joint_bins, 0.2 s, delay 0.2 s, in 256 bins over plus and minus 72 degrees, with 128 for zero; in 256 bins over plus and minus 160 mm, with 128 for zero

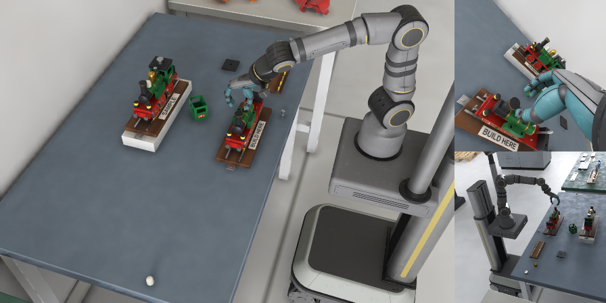R joints -33 -1 -7 107 -28 45 47, 471 149 185, 0 0 -100, 99 -12 0, 33, tips 13 16 104, 20 62 105, 6 62 105. Torso joints 465. Base. Camera 184 1091 1061, 22 -64 -74, -95 -32 -1

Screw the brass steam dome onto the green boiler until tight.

134 125 122 134 129 122 123 108 128 128 128 128 128 128 128 128 128 128 128 128 128
